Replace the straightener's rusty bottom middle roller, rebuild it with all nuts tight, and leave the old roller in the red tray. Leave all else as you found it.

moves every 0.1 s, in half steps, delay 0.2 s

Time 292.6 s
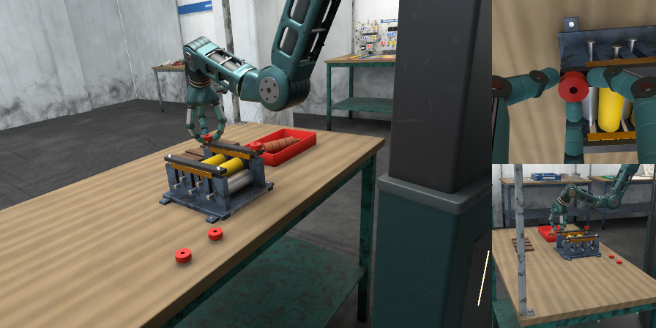C522 R462567493500600499527499404037t500471651i524514652m478512651e512528432

R509482410500476500500m498501501
R512496391500470500500
R514502387499468498500
R513506390499468498500
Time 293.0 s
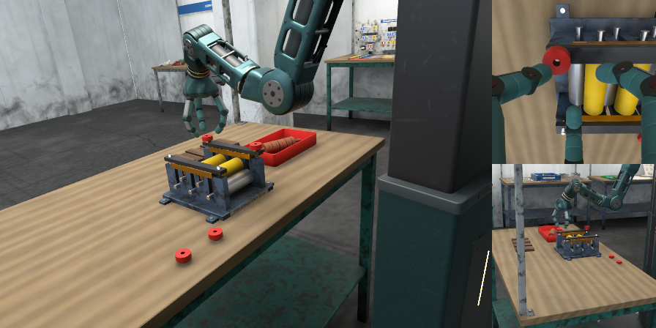C522 R463561483500600500536500407052t500466652i529517652m470518652e515530427

R512508391497466499500
R512510391498464501500
R513510390498464501500
R513508390500464500500
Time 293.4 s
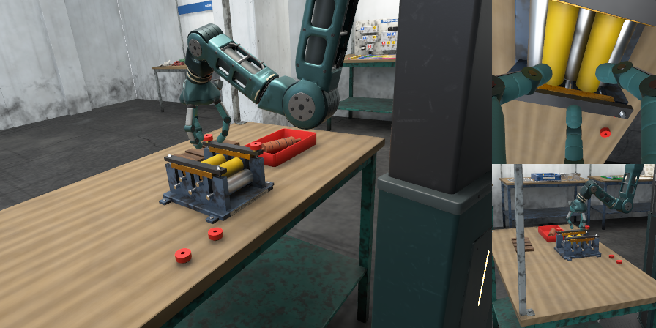C522 R465561460500600500557500418051t500466652i529517653m470517652e525534415

R513510390499464498500
R511518394497464499500
R509532402497464499500
R509560420498466501500
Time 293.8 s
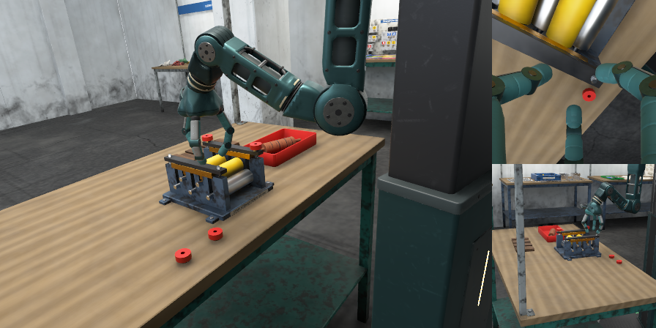C522 R468563437500600501576500435051t500466652i529517653m470517652e537536408

R507584435498468501500
R506598443498470501500
R504594449498474501500
R505578461498480501500
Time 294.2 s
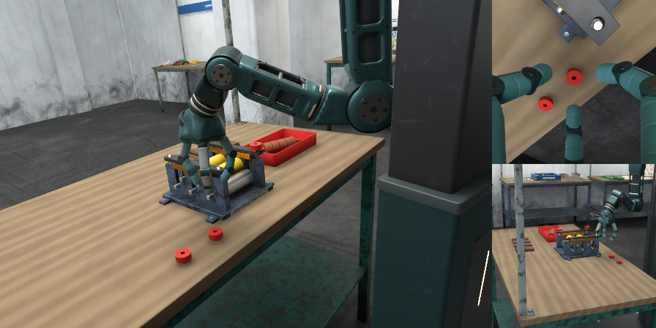C522 R470577418500600501591500459051t500466652i529517653m470517652e551535407

R504554473498486501500
R501528487
hold
hold
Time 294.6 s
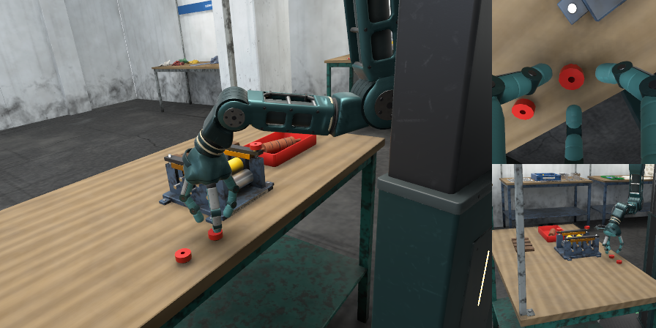C522 R471591411500600500596500471051t500466652i529517653m470517652e554534408

hold
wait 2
R498498501
hold
hold
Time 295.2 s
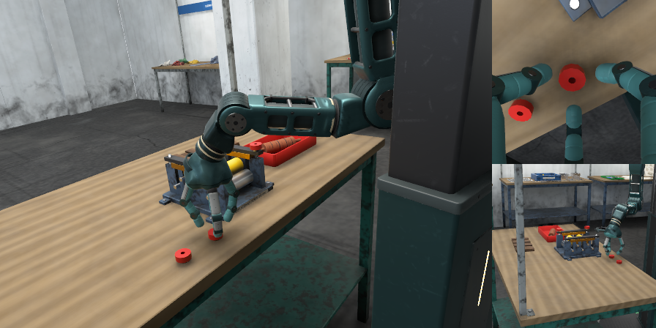C522 R471592411500600500596500471051t500466652i529517653m470517652e554534408

hold
R499500498500498500500
R498502497
R498514497
R499526498
R500530500
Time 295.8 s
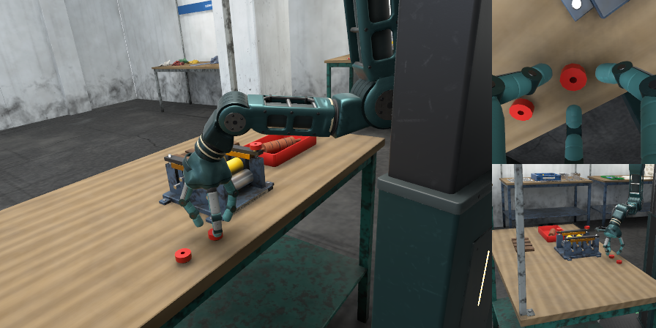C522 R471592410500600500596500472051t500466652i529517653m470517652e553534408

R501526502
R501514502
R500504500
hold
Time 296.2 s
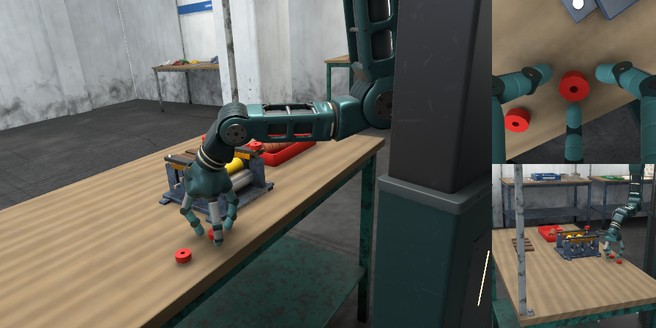C522 R471598410500600500596500472051t500466652i529517653m470517652e553534408

hold
Rt500505500i495497500m504497500
Rt500511500i490494500m509495500
Rt500512500i489494500m510494500
Rt500511500i490494500m510494500
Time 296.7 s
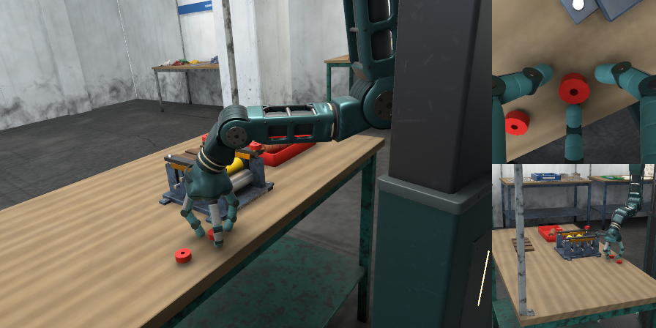C522 R471598410500600500596500472043t500471652i526515653m473515652e553534408

Rt500503499i496498498m504498499
Rt500506498i492495496m507496497
Rt500509495i487492492m512493493
Rt500510495i486492493m513493493
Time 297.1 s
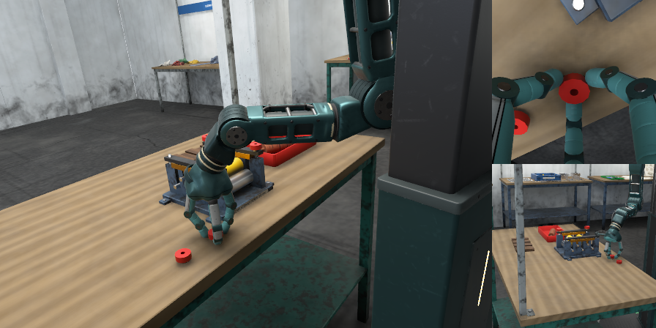C522 R471598410500600500596500472029t500478653i519511653m480512653e553534408

Rm512493494
Ri488493494
R500488500
R500468500500502500500
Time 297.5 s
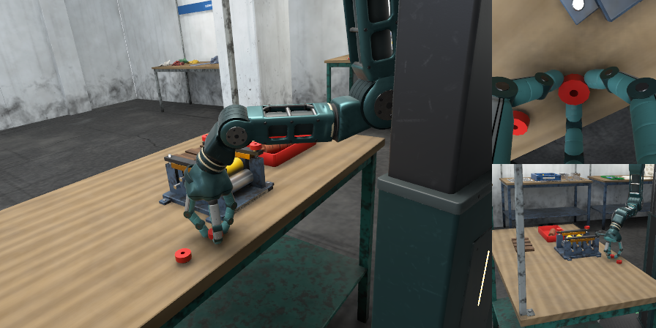C522 R471598410500600500596500472026t500479651i518511652m481511651e553534408

R496442508500506500500
R489420519499510498500
R481410532499514498500
R474410544500516500500
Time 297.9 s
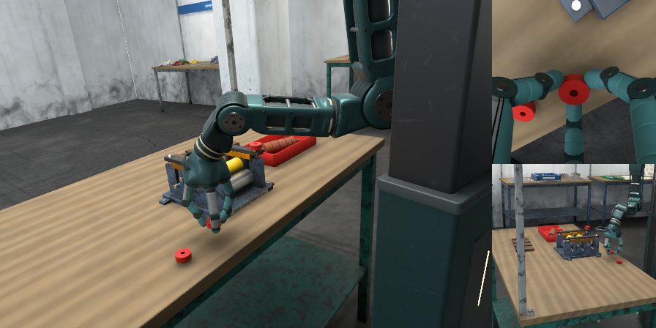C522 R470587412500600500595500468026t500479651i518511652m481511651e552535408

R469416554502518499500
R465424562502520499500
R458438571500520500500
R453458582500520500500
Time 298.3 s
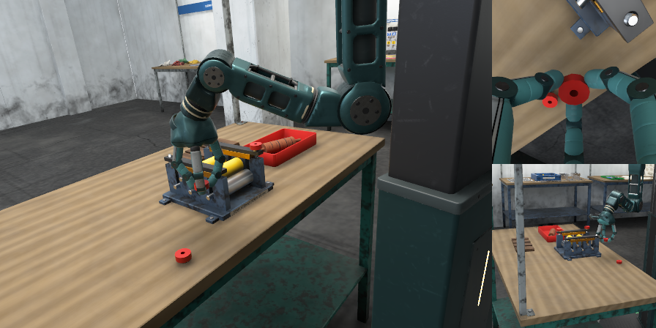C522 R464569423500600500590500456026t500479651i518511652m481511651e540536407

R451476588502520499500
R450486591502520499500
R450488591502520499500
R448490592501520502500
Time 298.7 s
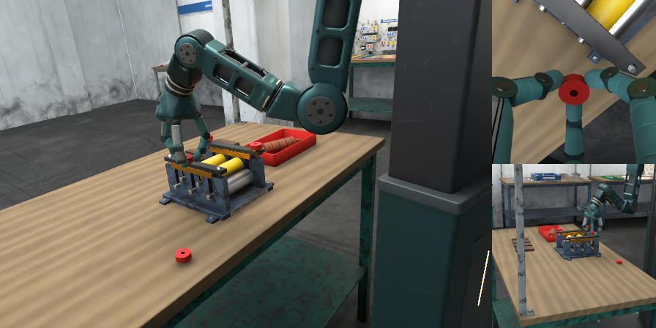C522 R455563438500600500584500445026t500479651i518511652m481511651e528535410

R448492592501518502500
R450494591501516502500
R459504575502514499500
R472522548503510501500
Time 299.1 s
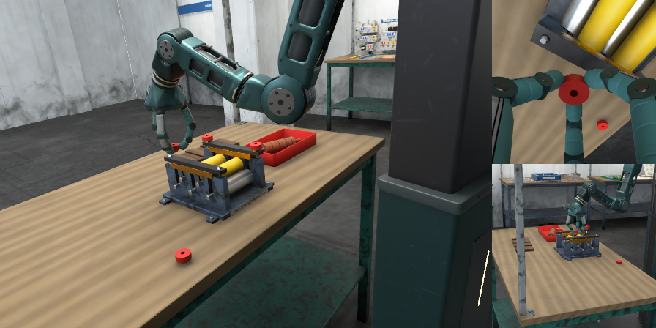C522 R443561459500600499575499434026t500479651i518511652m481511651e510530421

R486528522
R497516507501502502500
hold
hold
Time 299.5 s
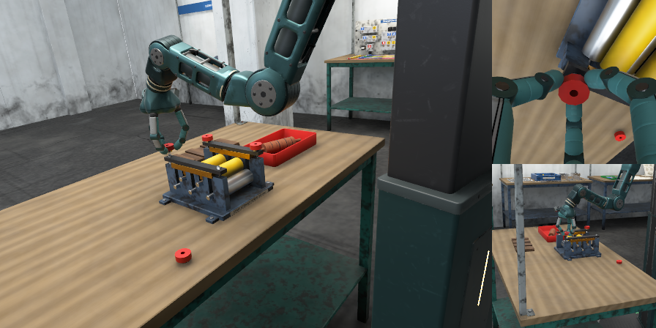C522 R439565466500600500571500430026t500479651i518511652m481511651e507528424

hold
R499500498
hold
R501504497
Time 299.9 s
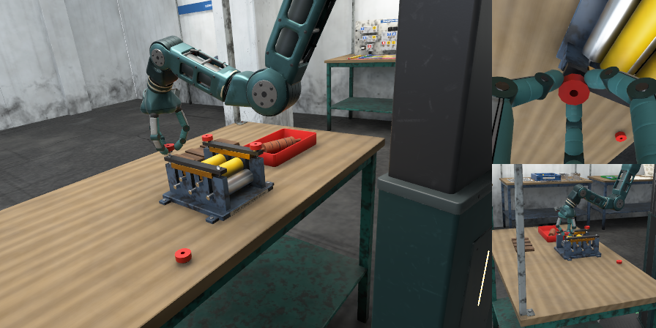C522 R439565466500600500571500430026t500479651i518511652m481511651e507528424

R502508499
R502512499
R500512500500506500500
R500508500500532500500
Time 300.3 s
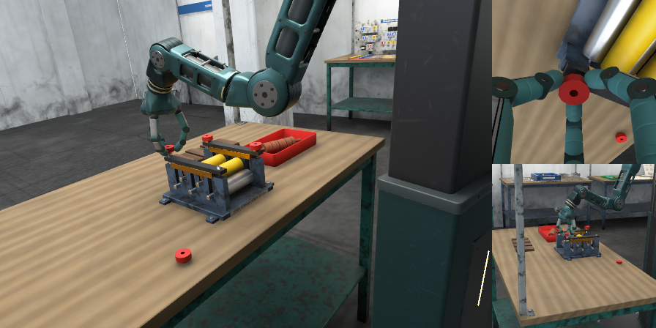C522 R439566466500600500571500430026t500479651i518511652m481511651e507528424

R500502500500564500500i488492495
R500502500500580500500i488492495m511493495
R499502498500584500500i488492495m511493495
R499502498500584500500i488492494m511493495
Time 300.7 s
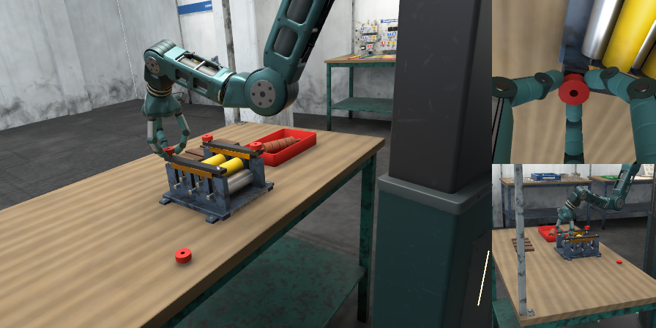C522 R439567466500600500548500412026t500479651i518511652m481511651e506528423

R500502500500578500500i488492494m511493495
R500502500502550499500i488492494m511493495
R500502500501520497500i488492494m511493495
R500502500499504498500t500509497i488492494m511493495
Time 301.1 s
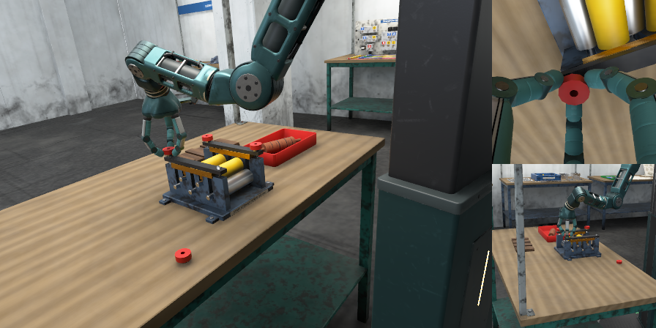C522 R439567466499600501491500400026t500479651i518511652m481511651e498524424

R500502500i488492494m511493495
Rt500507497i491494495m509495496
R500502500500498500500t500502499i497498499m503498499
R500502500500496500500t500499500i501500500m499500500
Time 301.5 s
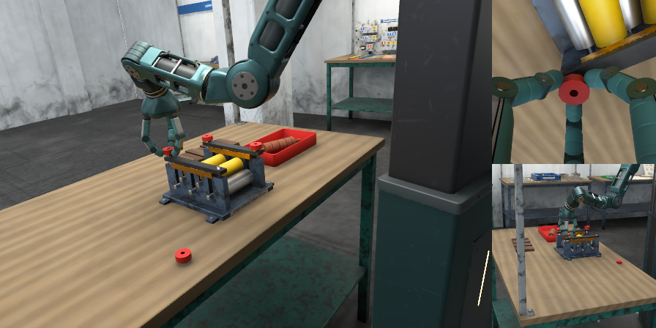C522 R439567466500600500489500401026t500479652i518511652m481511651e497523424

R500502500500496500500t500499500
R502500496500494500500t500498500i501501500m498501500
R514500474500492500500t500498500i502501500m498501500
R526498452500492500500t500494500i506504500m495503500
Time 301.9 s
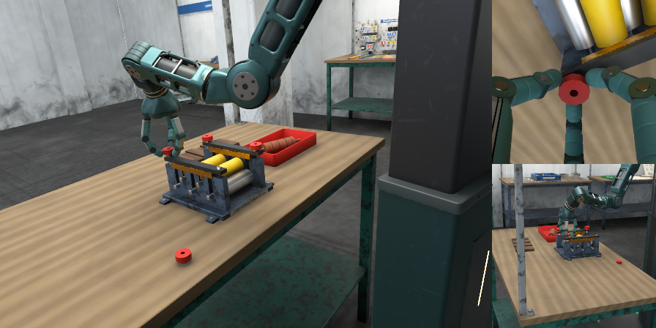C522 R439567466500600500491500400029t500477652i520511652m480512652e498523424

R527498446499490498500t500491499i509505500m492505500
R516500451497490499500t500495498i508505500
R495500460498490501500m495503501
R479500468500490500500t500502499
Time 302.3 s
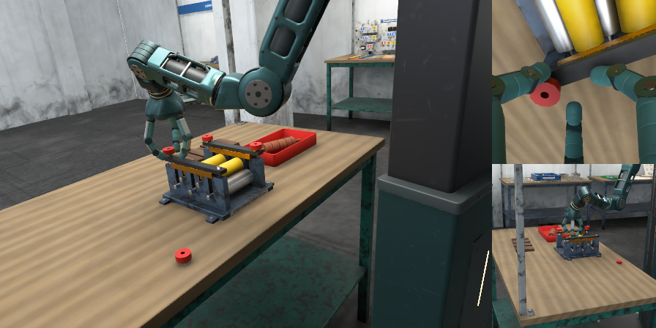C522 R444567459500600500497500400048t500463653i526515652m474515652e503527420

R462500482500488500500t500504499
R448498494499488503500t500505499
R441498508501486504500t500501500
R453500524501488502500t500495502
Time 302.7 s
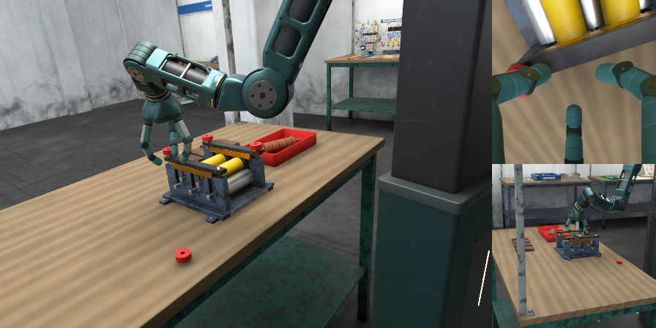C522 R443567453501600500502500400050t500469650i529517652m470517653e503527418

R480504535498488501500t500493503
R504500538498490501500t500492503
R527498533498490501500t500496502
R540498521500490500500
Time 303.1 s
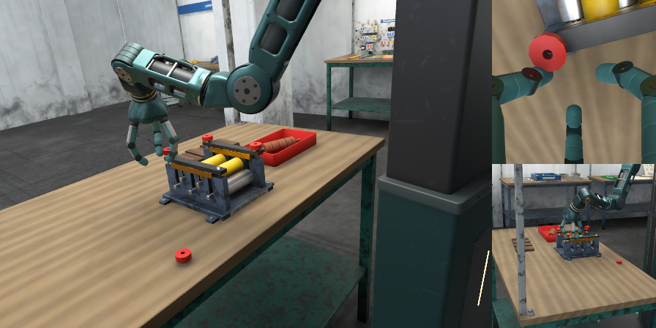C522 R435568457500600500510500401051t500466652i529517652m470517653e498525420

R549500508502492499500
R549500494500492500500t500504499
R538500482500492500500t500506499
R524502472499492498500t500508498
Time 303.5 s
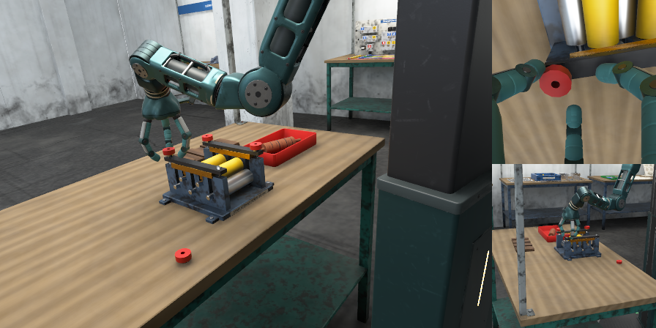C522 R442567461500600501517501401056t500458654i529517652m470517653e503527421

R504500466499490498500t500509498
R487500466500490500500t500509498
R467500472501490502500t500508498
R452498482499488503500t500505499
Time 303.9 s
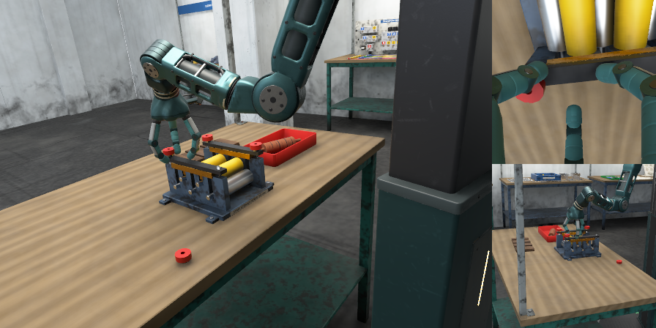C522 R447568456501600500523500403052t500465653i529517652m470517653e509530418

R448500498498488501500
R460502515500490500500t500495502
R477502527500490500500t500493502
R499498534498490501500t500492502
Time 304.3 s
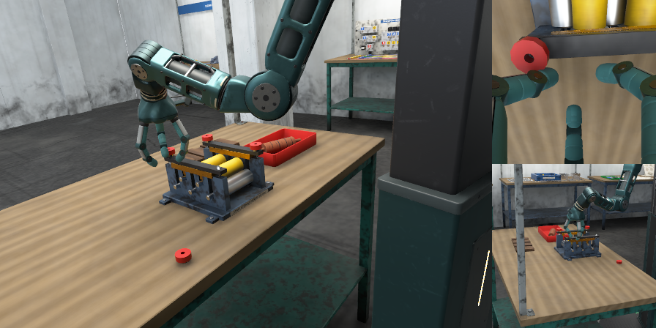C522 R439567453500600500529500404047t500473651i529517652m470517653e505528418

R518498534498490501500t500493502
R533498531500492500500t500493502
R550502524502494499500t500495501
R555502511500494500500
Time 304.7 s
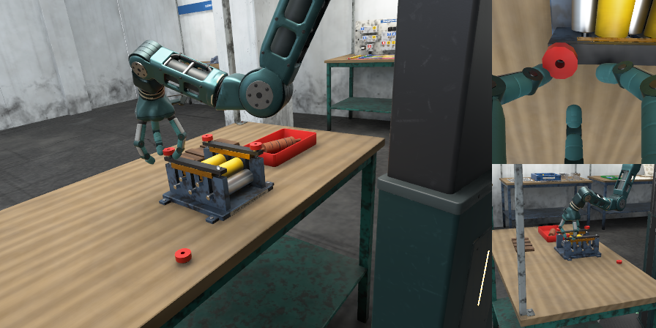C522 R437567459499600500536500407053t500464653i529517652m470517653e504527420

R548502492499492498500t500504499
R532500476499492498500t500506498
R509500467500492500500t500506498
R491500465500490500500t500506499
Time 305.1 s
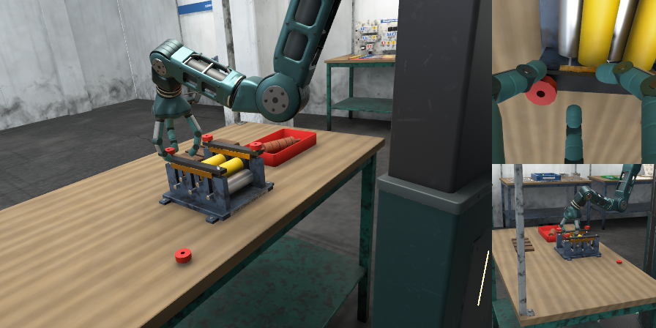C522 R447567461500600500541500409055t500460653i529517652m470517653e511530420

R473500470500490500500
R456500474499488503500t500503500
R452500489500488500500
R456502506500490500500t500494502
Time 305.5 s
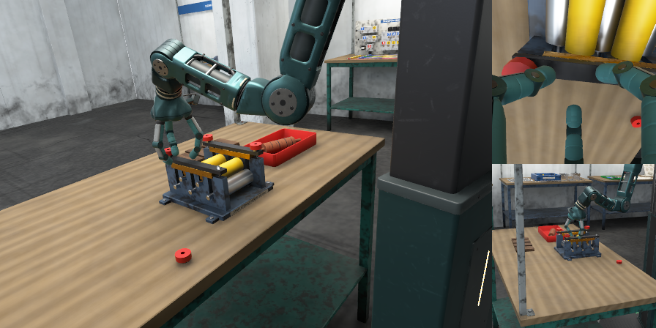C522 R447567455500600500546500411048t500472651i529517652m470517653e513531417

R471502524500490500500t500493502
R490500536500490500500t500493501
R510498537500492500500t500495501
R526498535500492500500t500495501
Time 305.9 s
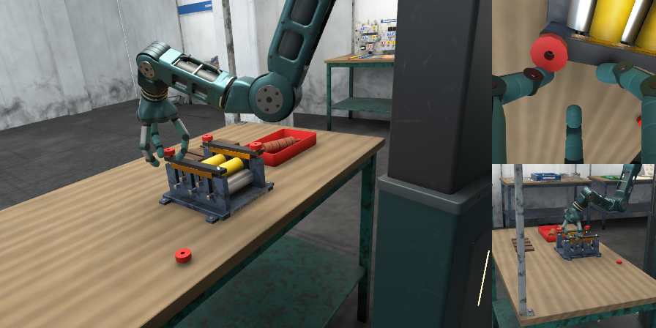C522 R439568456500600500553500415050t500468652i529517652m470517653e508529418

R542500530500492500500
R549502520500492500500t500503499
R547502502500492500500t500506499
R536500486500492500500t500508499
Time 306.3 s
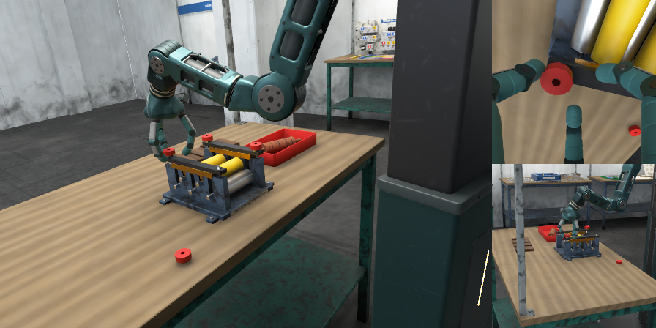C522 R443567463500600500558500419057t500458654i529517652m470517653e510530421

R519500471499492498500t500509498
R502500463499492498500t500509498
R482500462500490500500t500508498
R466500463498488501500
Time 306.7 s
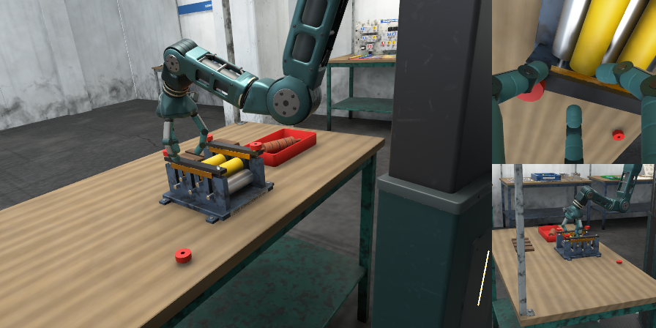C522 R450568461500600500562500422053t500464653i529517652m470517653e516532419

R456500477500488500500t500498501
R458502494500490500500t500494502
R469502516500490500500t500494502
R486502529498490501500t500494502
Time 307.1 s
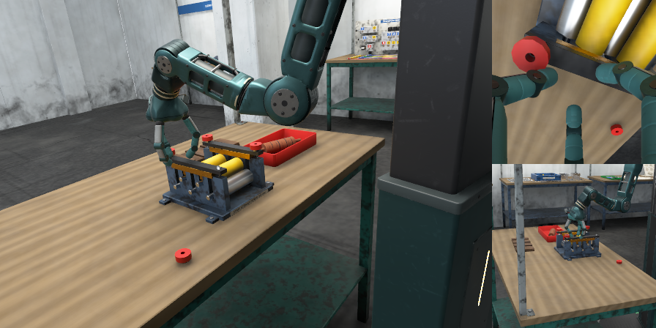C522 R444568454500600501568500426047t500472651i529517652m470517653e514532417

R503498537498492501500t500495501
R516498538500492500500t500494501
R519500533
hold
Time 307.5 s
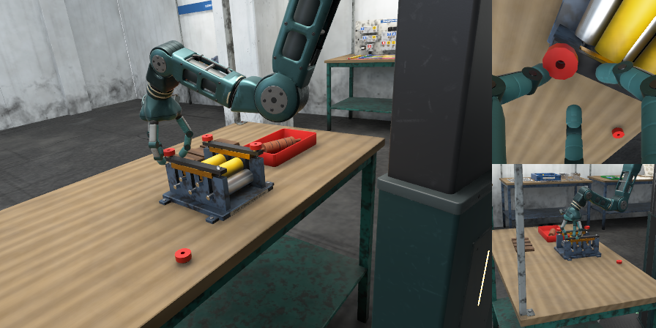C522 R441568459500600500573500432053t500463653i529517652m470517653e511530420

Rt500504499
Rt500505499
Rt500506499
Rt500508499
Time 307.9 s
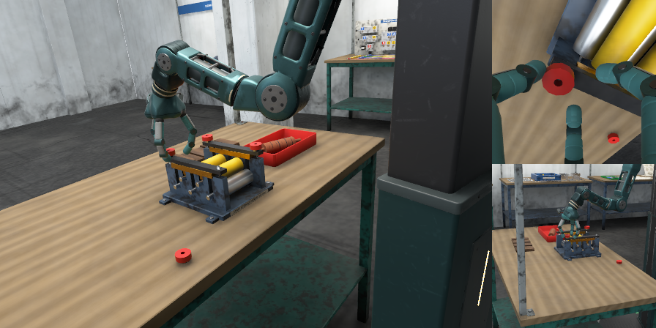C522 R443568463500600500574500433056t500460653i529517652m470517653e511530421

R515502504
R531500511t500509498
R542502506t500510498
R542502491t500511498
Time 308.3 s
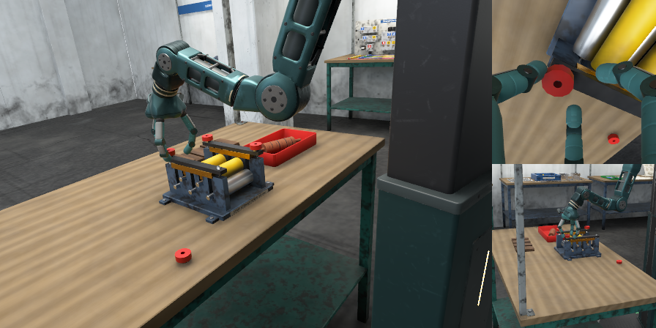C522 R443568464500600500574500432055t500461653i529517652m470517653e512530422

R531500474t500511497
R514500460t500510497
R493500447t500506498
R478500438t500502500
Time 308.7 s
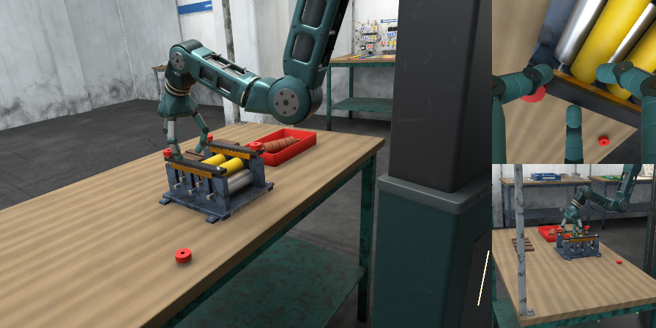C522 R450568462500600500573500432050t500469652i529517652m470517653e517532420

R455502465t500497501
R432502507t500494502
R444500549t500494501
R479500577t500495501
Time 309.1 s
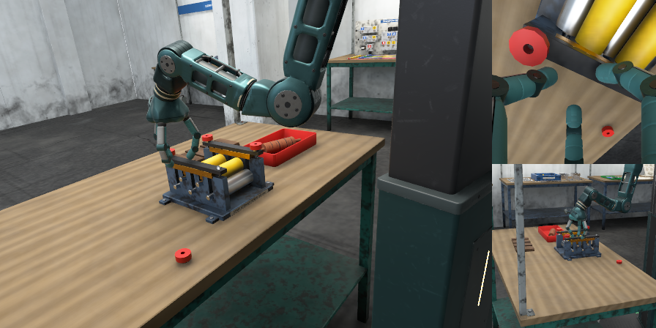C522 R442568454500600500573500432049t500470651i529517652m470517653e512531418

R503500565
hold
hold
hold
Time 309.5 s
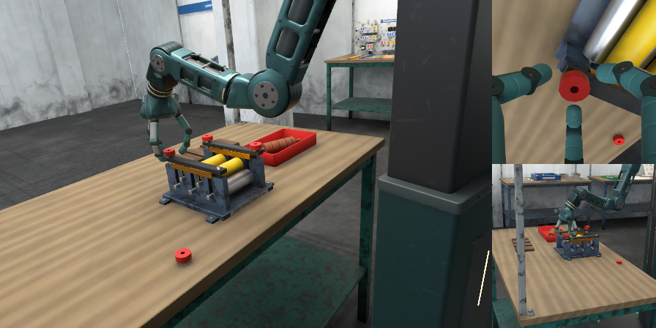C522 R439568466501600500573499432052t500466652i529517652m470517653e508528424

hold
hold
R501480502
R502460496
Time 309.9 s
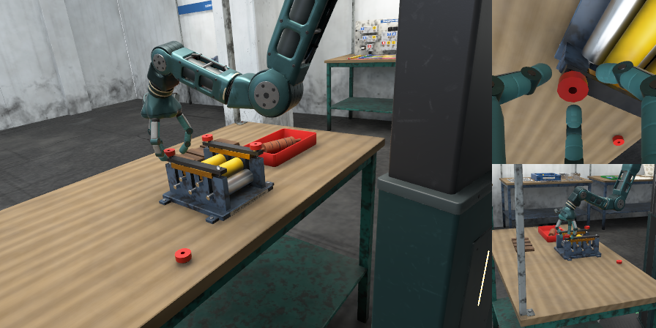C522 R439568466500600500573500432052t500466652i529517652m470517653e508528424

R508458468
R516472434500498500500
R521496409
R523516401500496500500
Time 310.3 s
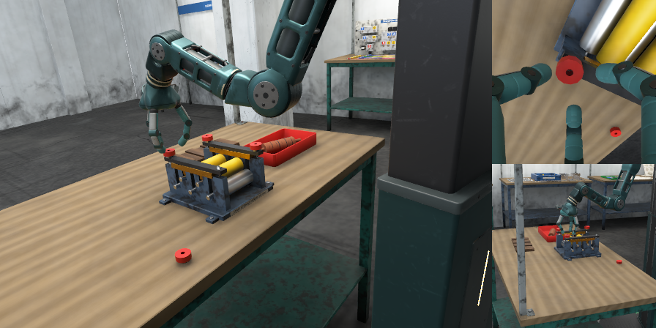C522 R441561460500600500574500432052t500466652i529517652m470517653e509529421

R523536401
R523544405499496498500
R522548406
R520550407500496500500
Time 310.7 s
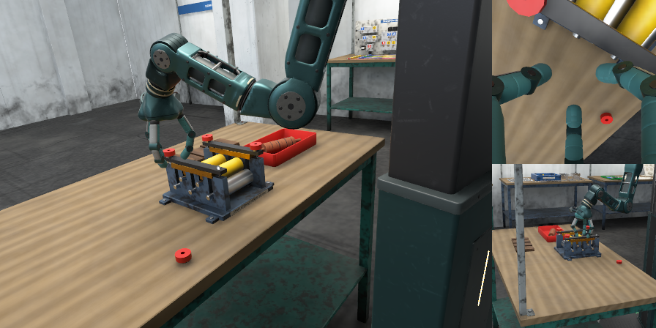C522 R445566441500600501575501434052t500466652i529517652m470517653e516532414

R522550406
R522550406498496501500
R522550406
R522550406499496498500
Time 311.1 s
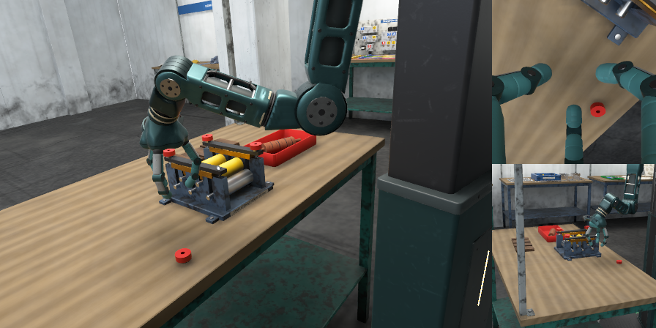C522 R450576422500600501577501436052t500466652i529517652m470517653e526535408

R522550406
R521548412498498501500
R516542427498498501500
R512532446
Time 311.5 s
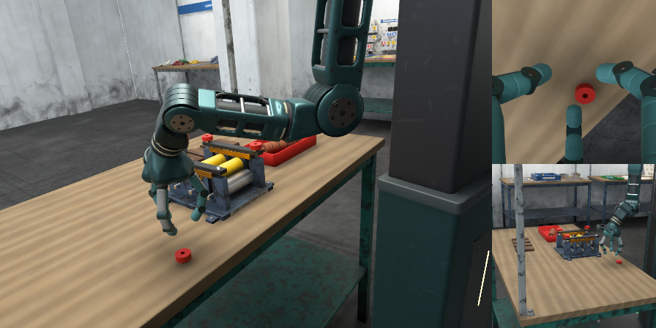C522 R454586402500600501578500437052t500466652i529517652m470517653e531535406

R506516472
R503506491
R500500500
hold
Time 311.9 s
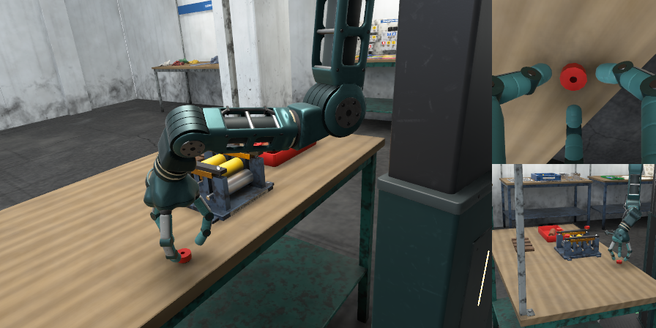C522 R456592393500600501578500438052t500466652i529517652m470517653e532535405

R498502501
R500514500
R498524501
R499526503500498500500
R499522503
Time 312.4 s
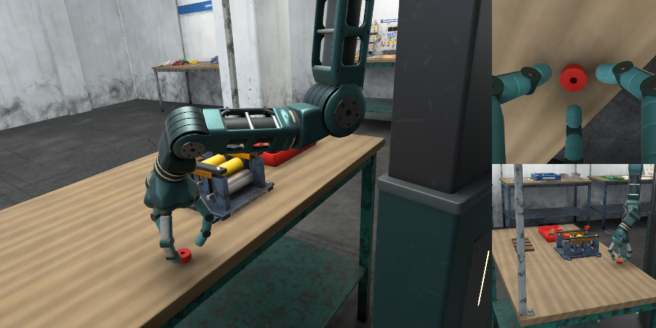C522 R456593393500600500579500438052t500466652i529517652m470517653e532535405

R501514502
R500506500498500501500
hold
hold
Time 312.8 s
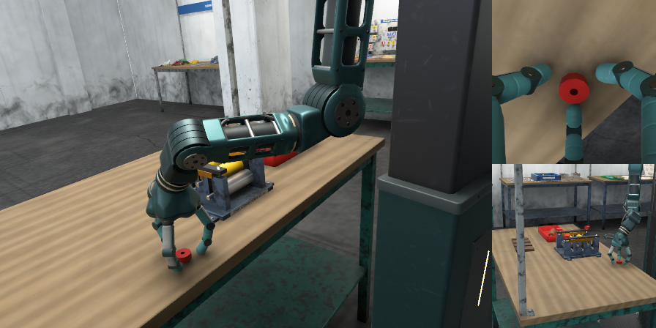C522 R456598393500600500579500439052t500466652i529517652m470517653e532535405

Rt500502500i498499500m503498500
Rt500508500i493496500m508496500
Rt500511500i490494500m511494500
Rt500511500i490494500m511494500
